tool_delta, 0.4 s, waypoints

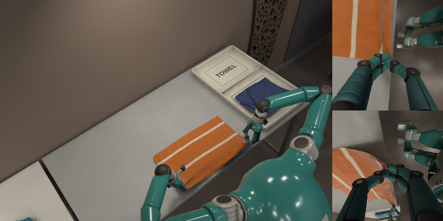R 335 1475 976, -25 93 -26, 51 -10 -85, 0, tips 0 -5 143, 12 7 145, -12 5 144. L -27 1479 725, 33 93 15, 63 -10 -77, 0, tips 0 1 143, 12 -3 148, -12 1 146. Base. Camera 2367, -6 77 63, 100 7 0

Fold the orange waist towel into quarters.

R501503503499500500500t500514492i500488495m500491495 L499504503499500500501t500478485i500524486m500519488 B500500500
